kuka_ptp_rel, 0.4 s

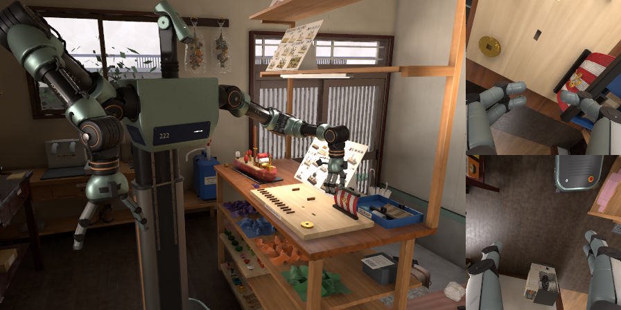R joints -28 137 122 116 -42 -58, 411 -361 243, 0 0 -100, 0 100 0, 126, tips 0 -75 146, 12 74 147, -12 74 147. L joints -2 65 100 62 -90 -71, 422 515 137, 4 4 -100, -18 98 3, 47, tips 0 32 129, 12 -32 130, -12 -32 131. Torso joints 761. Base. Camera 1128 -568 593, -76 60 -24, 62 78 -1

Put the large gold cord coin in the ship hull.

L: PTP_REL {A1 -0.98, A2 -15.51, A3 8.95, A4 -13.33, A5 -8.05, A6 -15.11}
L: GRIP(47.6)
